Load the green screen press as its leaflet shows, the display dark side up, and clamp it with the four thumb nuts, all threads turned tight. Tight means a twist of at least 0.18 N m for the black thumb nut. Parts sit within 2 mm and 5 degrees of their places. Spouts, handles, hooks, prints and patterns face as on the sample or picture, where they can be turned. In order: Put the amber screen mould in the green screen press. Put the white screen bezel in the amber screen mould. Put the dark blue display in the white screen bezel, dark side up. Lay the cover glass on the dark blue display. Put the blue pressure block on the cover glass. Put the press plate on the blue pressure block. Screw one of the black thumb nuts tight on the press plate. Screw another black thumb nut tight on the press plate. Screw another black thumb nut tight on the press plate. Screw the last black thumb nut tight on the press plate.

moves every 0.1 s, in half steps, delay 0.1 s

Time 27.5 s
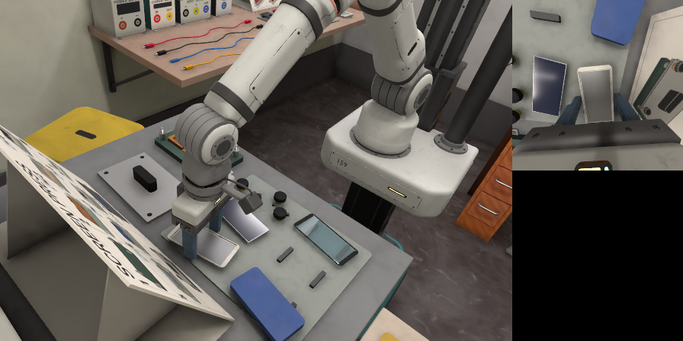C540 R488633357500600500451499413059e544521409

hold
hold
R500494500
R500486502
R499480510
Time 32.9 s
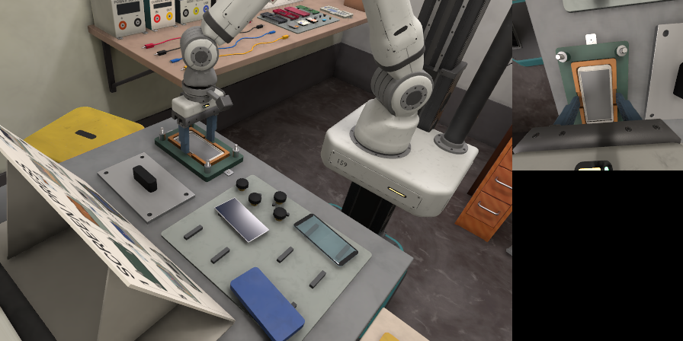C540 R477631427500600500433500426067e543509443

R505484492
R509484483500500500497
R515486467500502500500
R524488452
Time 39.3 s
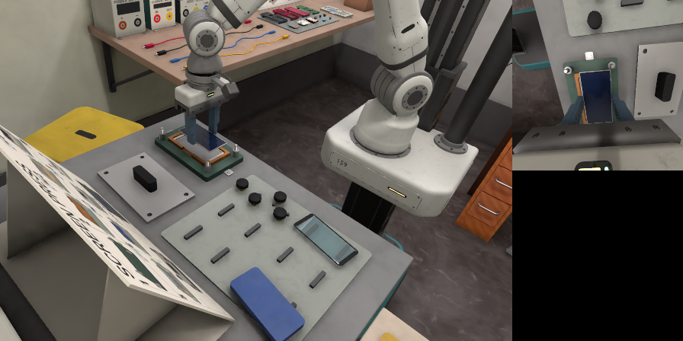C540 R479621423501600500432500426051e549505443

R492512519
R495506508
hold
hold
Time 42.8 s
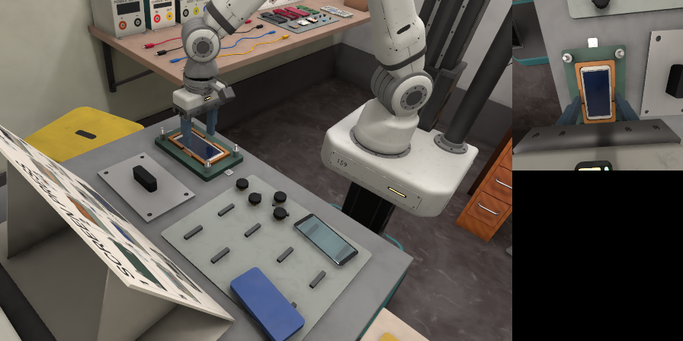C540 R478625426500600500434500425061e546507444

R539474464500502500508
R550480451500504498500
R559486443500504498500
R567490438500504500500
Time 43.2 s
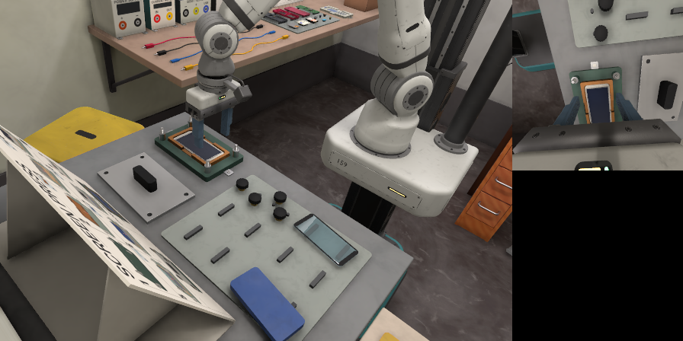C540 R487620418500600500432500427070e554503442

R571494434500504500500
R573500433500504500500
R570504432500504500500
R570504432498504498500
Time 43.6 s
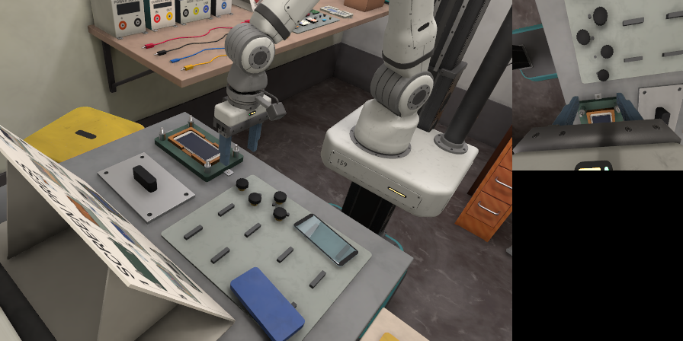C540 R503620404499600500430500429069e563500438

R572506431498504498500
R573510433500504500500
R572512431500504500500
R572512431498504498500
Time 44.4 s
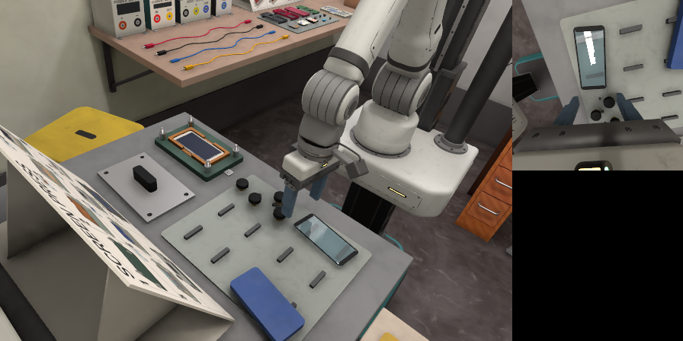C540 R535624375499600500425500434069e574499428

R544510456
R533508467498502498500
R524506478
R515504487
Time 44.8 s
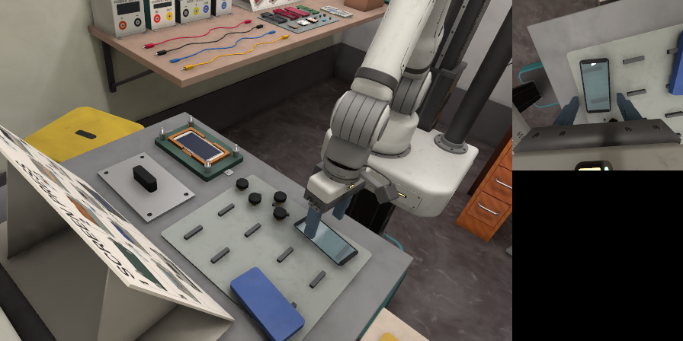C540 R544626366500600500424500435069e576500422

R507502493
hold
hold
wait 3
R500504500
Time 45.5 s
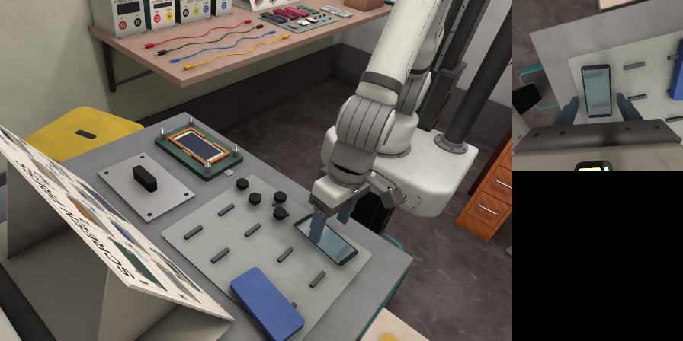C540 R545627365501600500424500435069e576501421

R500508500500502502500
R500512500
R500514500500500500500
R500516500
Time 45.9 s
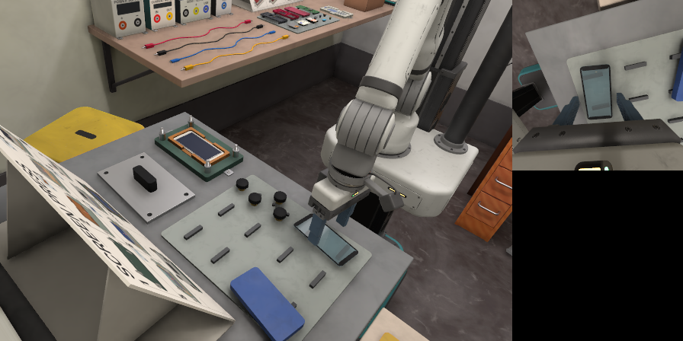C540 R545629365500600500423500436069e576501420

R500518500
R500516500
R500512500
R500508500
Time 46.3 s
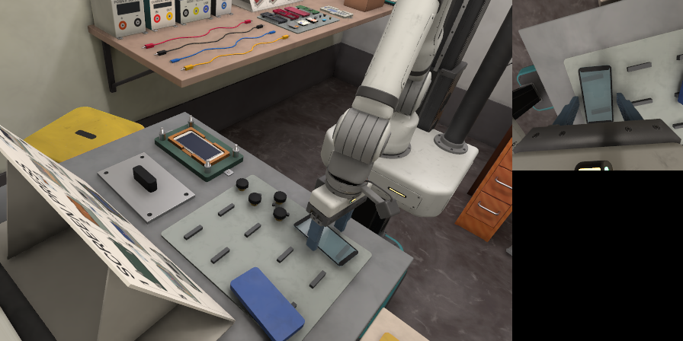C540 R545632365500600500424500436069e574503417

hold
R500502500
R500500500500500500484
hold
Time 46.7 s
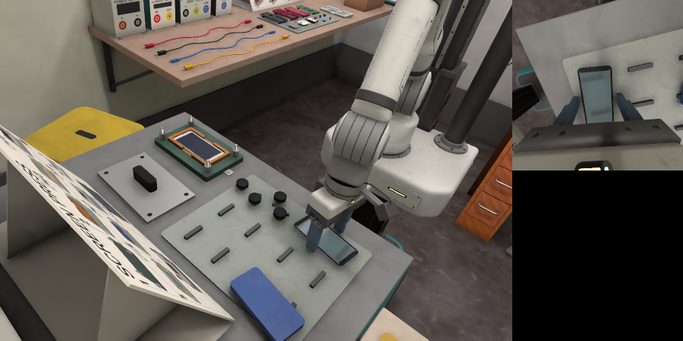C540 R545633365500600500423500436069e574503417

hold
hold
hold
R500500502
hold
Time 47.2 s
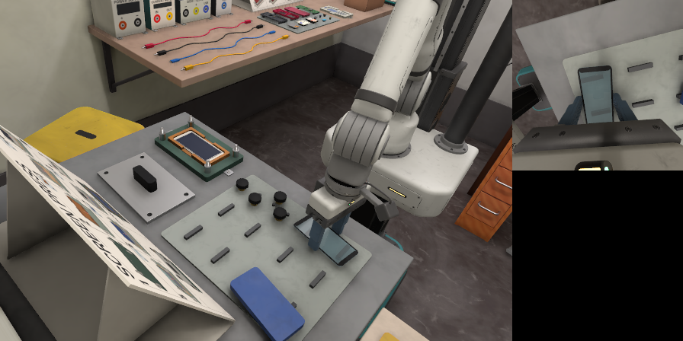C540 R545633365500600500424500436057e574503417

R500500500
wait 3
R500496500
R500490500
R500482500
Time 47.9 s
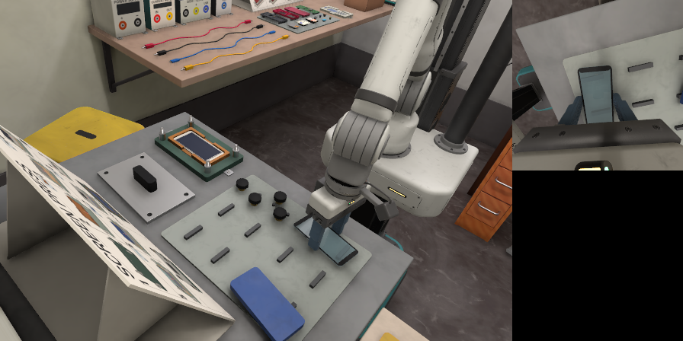C540 R545633365500600500424500436057e574503417

R500478502
R495476506
R485474513
R472476525500498500500
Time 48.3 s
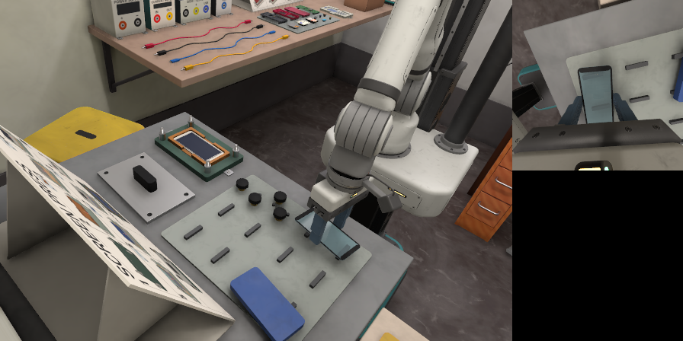C540 R545629365500600500424500436057e576501420

R461478538
R450480549502496500500
R441482555
R433486562500496500500
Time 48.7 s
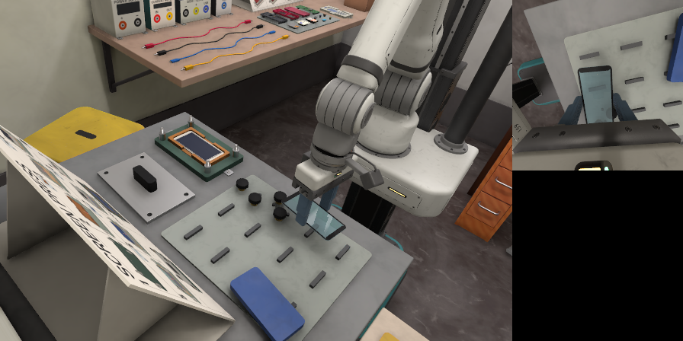C540 R537624373500600500425500434057e575499426

R431488566500496500500
R430488568500496502500
R428490569502496502500
R428492569502496502500
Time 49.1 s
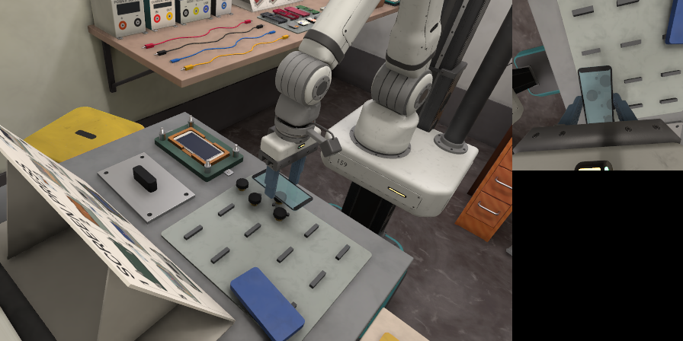C540 R521621386501600499427500432057e571498433

R428494569500496500500
R428496569500496500500
R428498569502496502500
R427500567502496502500
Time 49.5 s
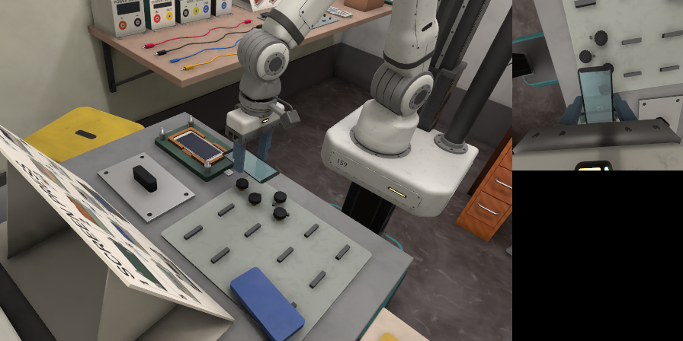C540 R505620401501600499429500430057e565499437

R429502566500496500500
R431504566500496500500
R435504562502496502500
R444506553502496502500
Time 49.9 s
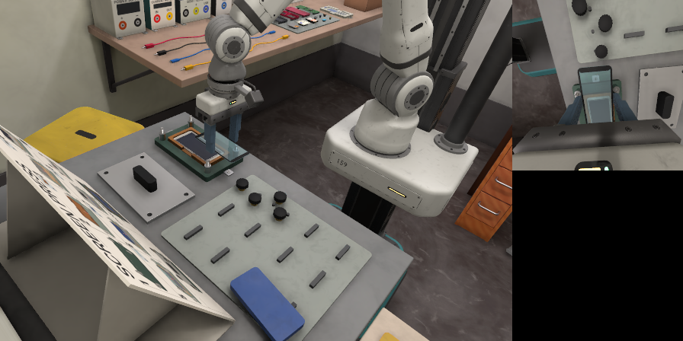C540 R490620416501600499431500428057e556502441

R453510542
R467512531500498500500
R476512522
R485510513
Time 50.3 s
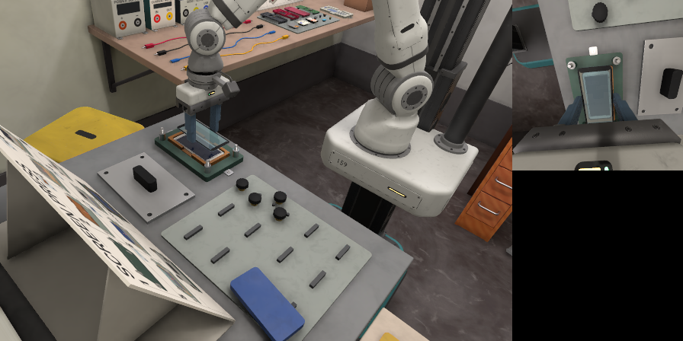C540 R479622425500600500433500426057e549505443

R493506507
hold
hold
hold
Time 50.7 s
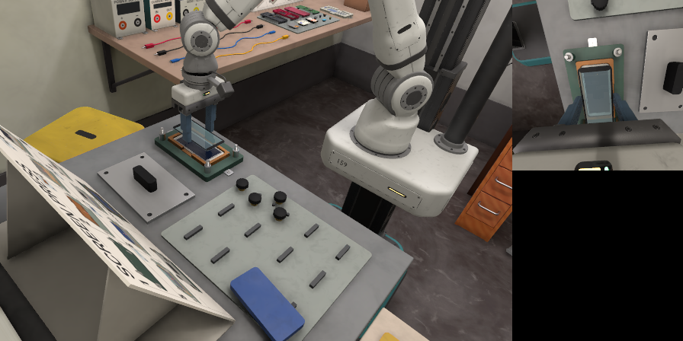C540 R477624427500600500433500426057e547506444

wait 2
R500506500
R500512500
R500518500
R500520500
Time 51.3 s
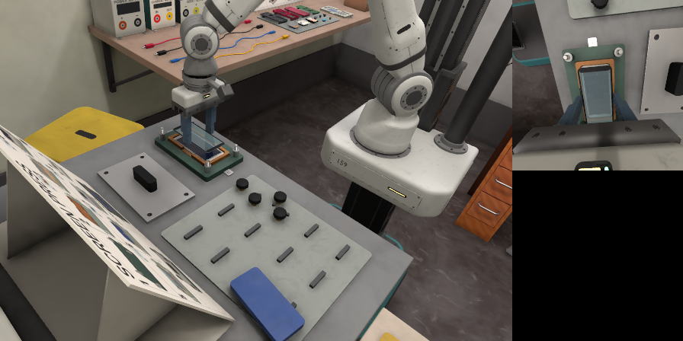C540 R477625427500600500433500426057e546507444

R500520500
R500520500
R500514500
R500510500
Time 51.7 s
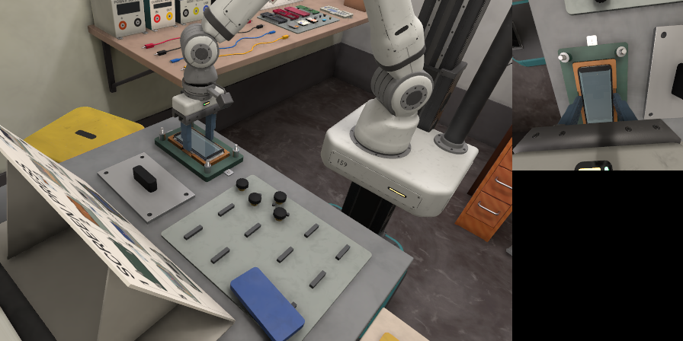C540 R477630427500600500433500426057e544508443

R500506500
R500504500
hold
hold
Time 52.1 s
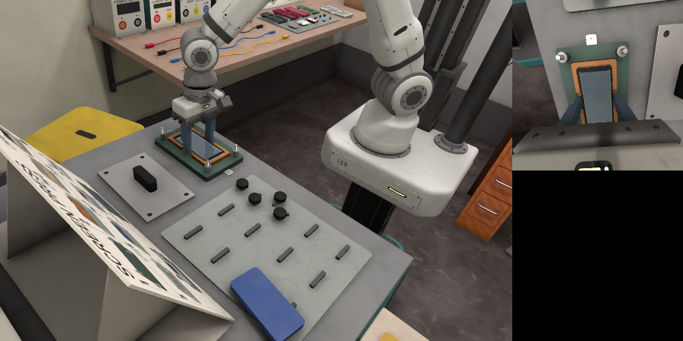C540 R477631427500600500433500426057e543509443

hold
R500498500500500500510
hold
R500496500
R500494500
R500490500
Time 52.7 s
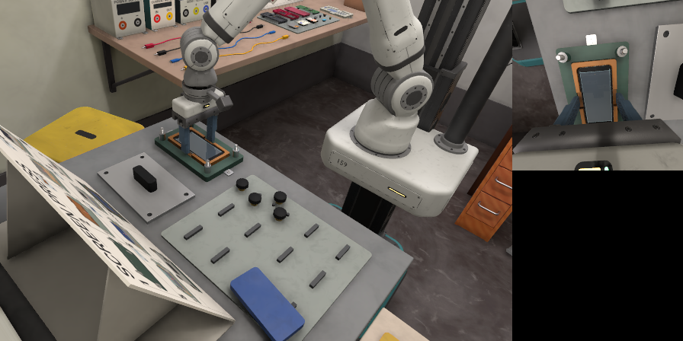C540 R477631427500600500433500426067e543509443

R502484500
R505474494
R513468483
R523466470
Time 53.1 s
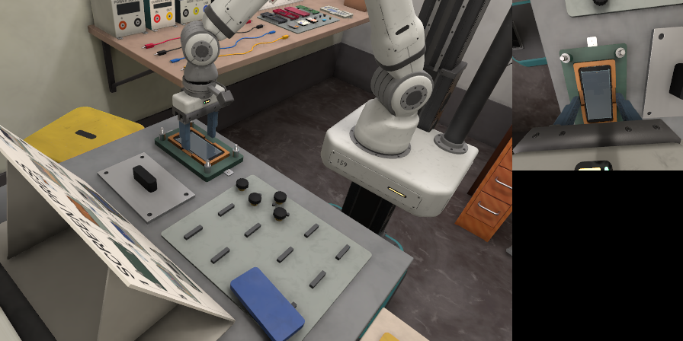C540 R478627427500600500433500426067e545507443

R532466457500502500503
R543472444500504500500
R552478433
R558482425500504500500
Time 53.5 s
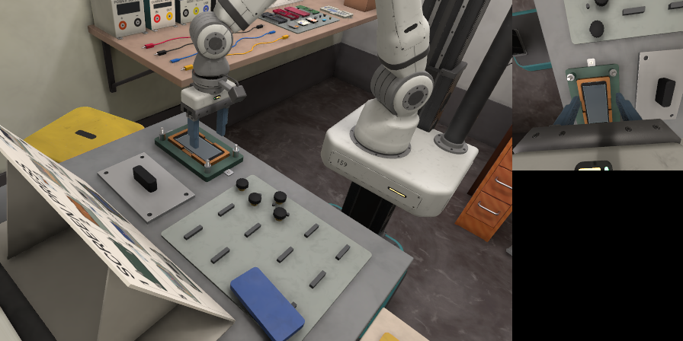C540 R485620418500600500432500427068e553503441

R559486421
R559492419500504500500
R559496419
R557498417498504498500
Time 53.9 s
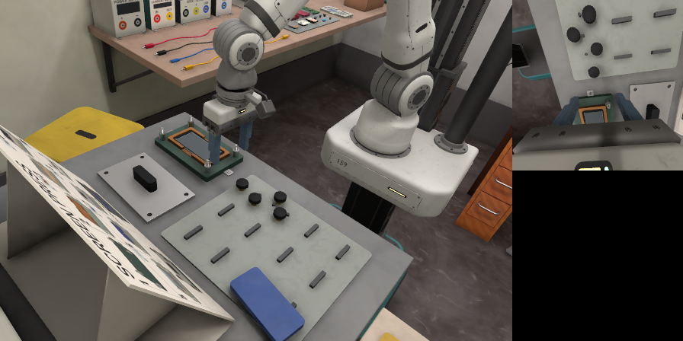C540 R498617401500600501430500429070e561501436

R555502415498504498500
R551506413498504500500
R548508409500504500500
R544508408500504500500
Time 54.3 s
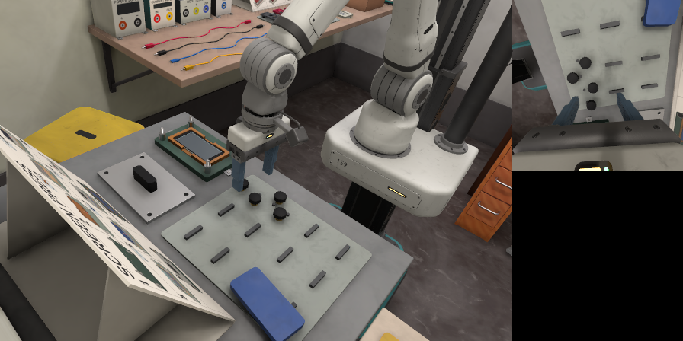C540 R510618382500600500428500431070e565501429

R540510406
R534510405498504498500
R528512403498504498500
R517514400498504500500
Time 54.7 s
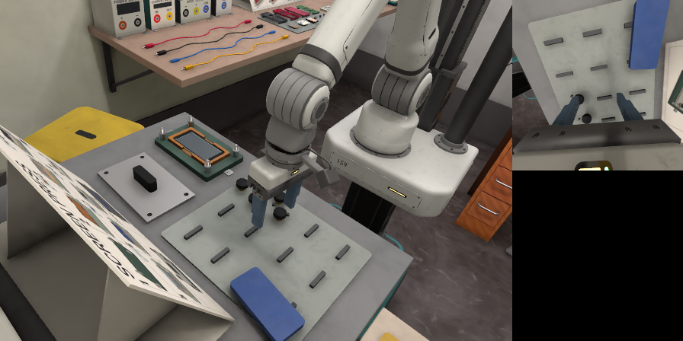C540 R519620362500600500426500433070e566504419

R511512401498504500500
R504512403500504500500
R498512408
R493510422498502500500
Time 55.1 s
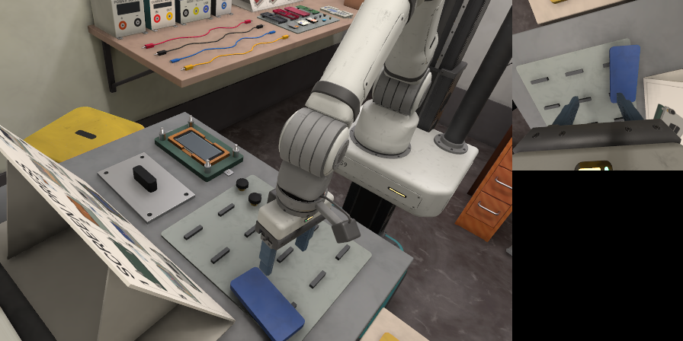C540 R522622340500600500424500435070e564512405

R489508439498502500500
R490506455498502500500
R493506466
R494502480
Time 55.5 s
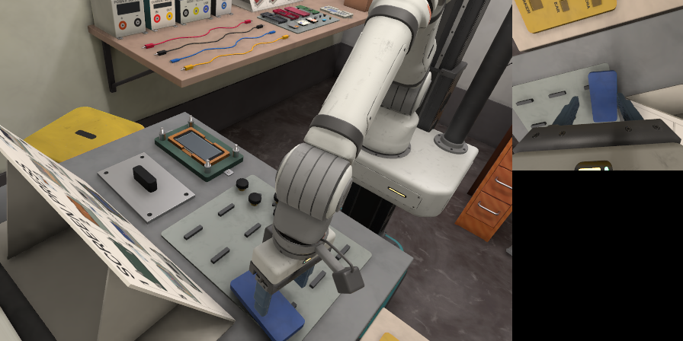C540 R521625326500600500423500437070e561520396

R495502492500502500500
R498500496
hold
hold
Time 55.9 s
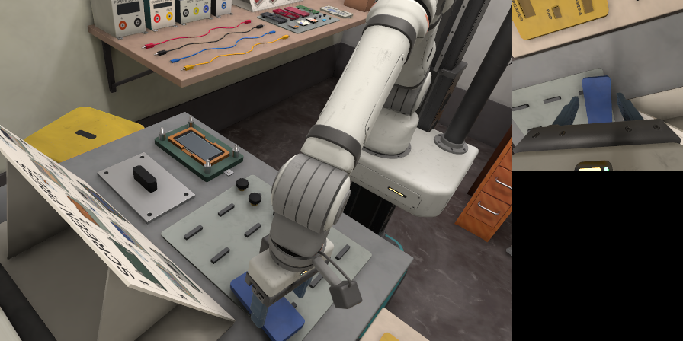C540 R520625323500600500422500437070e560522394

hold
hold
R500506502
R500512502
R500516502
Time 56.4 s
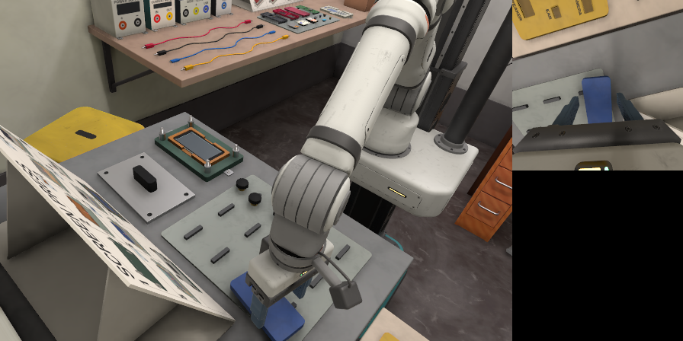C540 R520626323500600500422500437070e560522394

R500520502
R500520500
R500518500
R500512500
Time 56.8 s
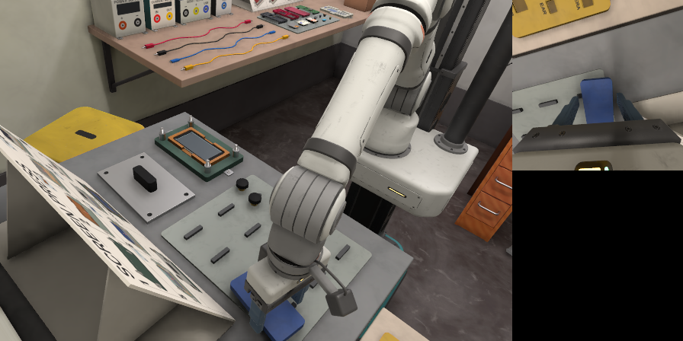C540 R520630323500600500422500437070e559524393

R500508500
hold
hold
R500498500500500500482
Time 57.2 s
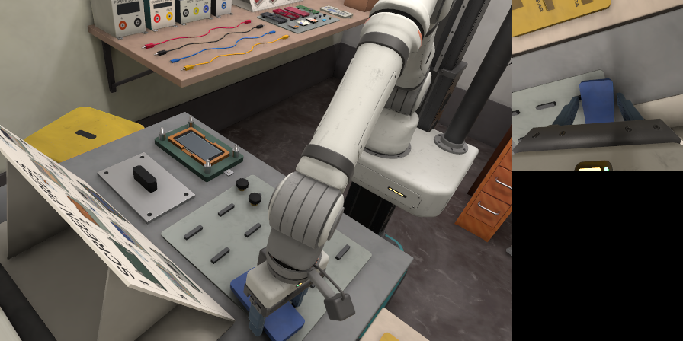C540 R520632323500600500422500437070e559524392

hold
hold
hold
hold
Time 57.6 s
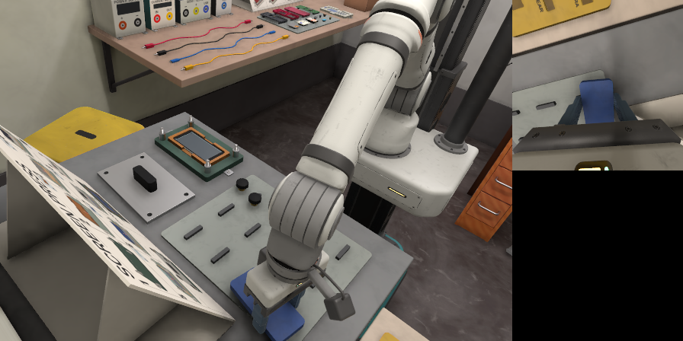C540 R520632323500600500422500437057e559524392

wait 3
R500492500
R500486502
R499482510
R494482521
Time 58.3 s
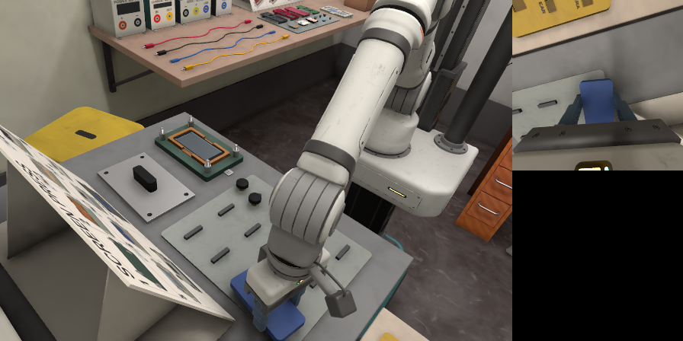C540 R520630323500600500422500437057e559524392

R487482535500498500500
R482482552500496500500
R476484568500496500500
R471484581500496500500
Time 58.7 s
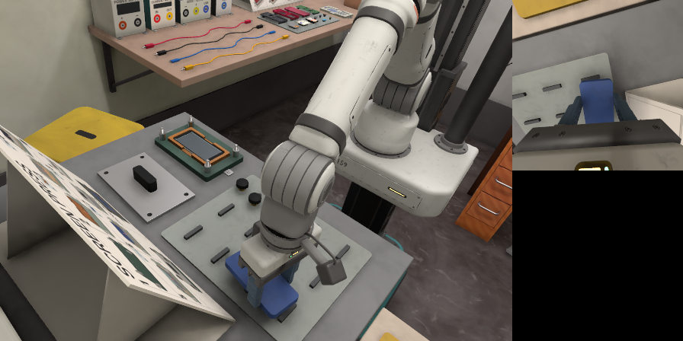C540 R516626332500600500423500436057e559519398

R468484589
R466484593502496500500
R464486595502496500500
R464488595500496500500
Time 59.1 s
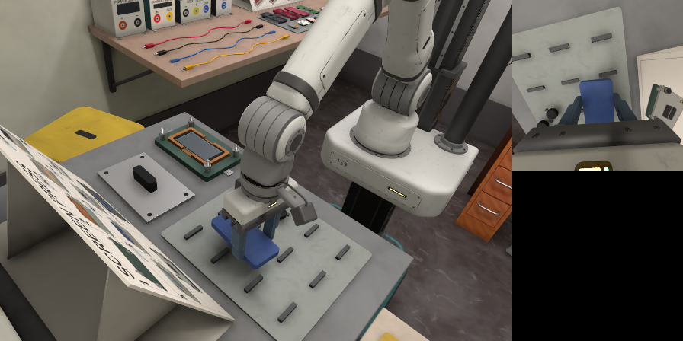C540 R509623352500600500425500434057e558512409

R464488597500496500500
R466488597502496500500
R466488595502496500500
R464490595502494500500
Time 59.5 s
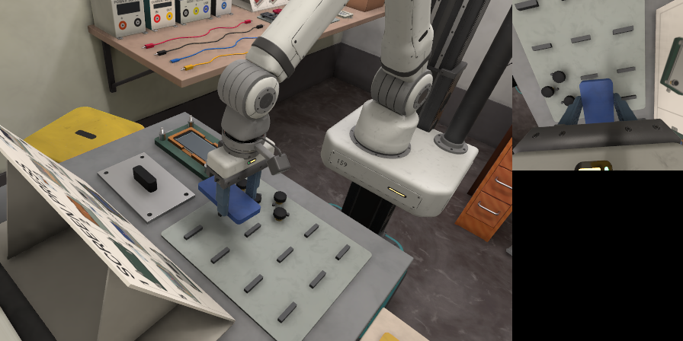C540 R501621373500600499427500431057e557507421

R464490597
R464492597500496502500
R464492595500496502500
R466496595502496500500
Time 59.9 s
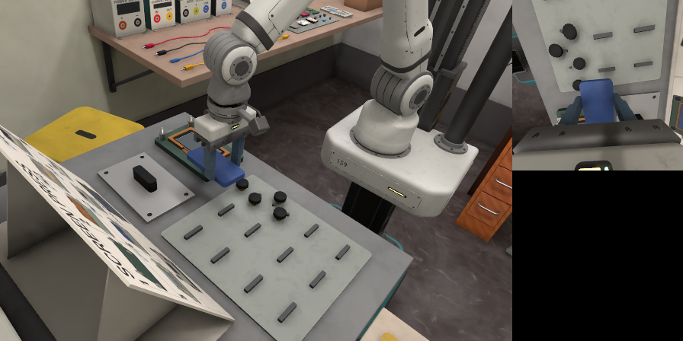C540 R493619394500600499430499429057e556504431

R466498591502496500500
R467498587500496500500
R472500575500496500500
R479502562
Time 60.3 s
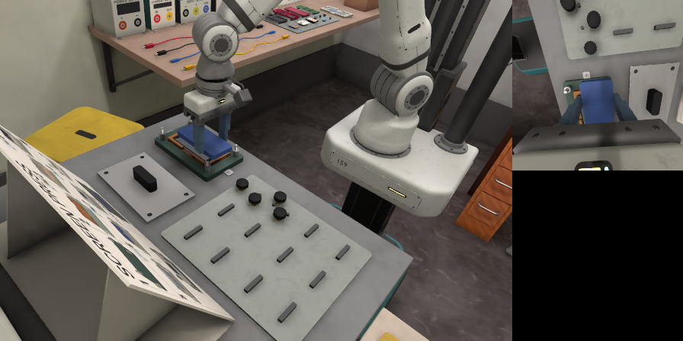C540 R485619414500600499432499427057e554503439

R484504546502498500500
R489506531
R492510519
R497512508
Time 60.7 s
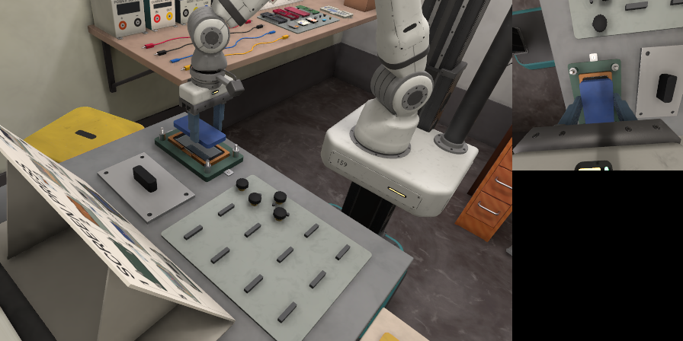C540 R482620423501600499433500426057e552504443

R500508502
R500504500500500502500
R500502500
hold
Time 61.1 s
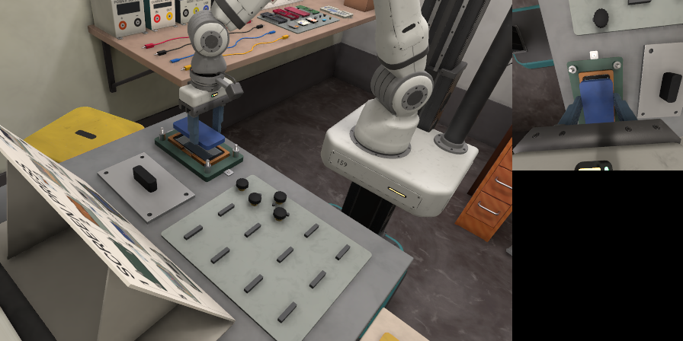C540 R481622423500600500433500426057e551504443

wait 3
R500506500
R498512500
R498518500500498500500
R500522500
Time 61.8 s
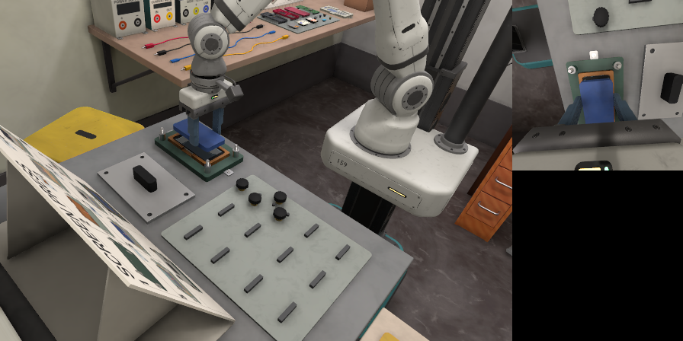C540 R481623423500600500433500426057e550505443

R500522500500500500500
R500520500
R500514502
R502510502
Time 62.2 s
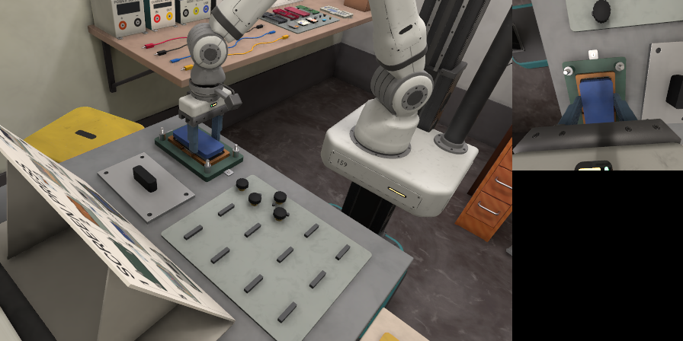C540 R481628423500600500433500425057e547506442

R502506500
R500504500
hold
hold
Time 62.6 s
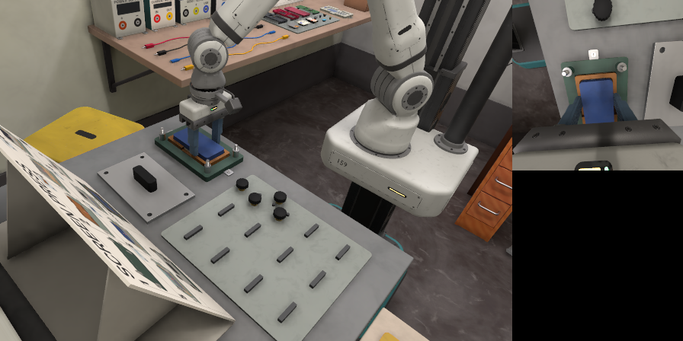C540 R481630423500600500433500425057e546507442

hold
R500500500500500500510
R500498500
R500496500
R500494500
